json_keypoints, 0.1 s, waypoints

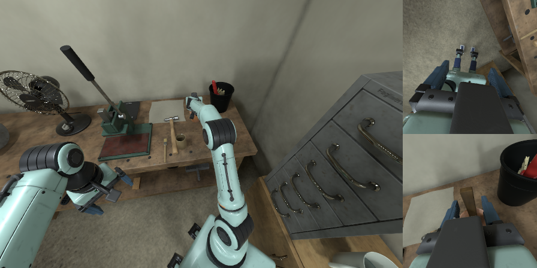R 469 -634 156, 53 -69 -49, -80 -61 0, 53. L 297 -1 233, 0 0 -100, 0 -100 0, 94. Camera 1 -62 684, 38 -52 -77, -81 -59 0
{"right": {"points": [405.6, -550.8, 215.6, 497.8, -611.7, 156.2, 439.6, -656.1, 156.4]}, "left": {"points": [297.2, -0.9, 353.0, 297.2, -57.9, 233.0, 297.2, 56.1, 233.0]}}

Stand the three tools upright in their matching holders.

{"right": {"points": [405.6, -549.3, 217.7, 497.5, -610.3, 157.8, 438.6, -654.7, 158.0]}, "left": {"points": [297.2, -0.9, 353.0, 297.3, -57.9, 233.0, 297.2, 56.1, 233.0]}}
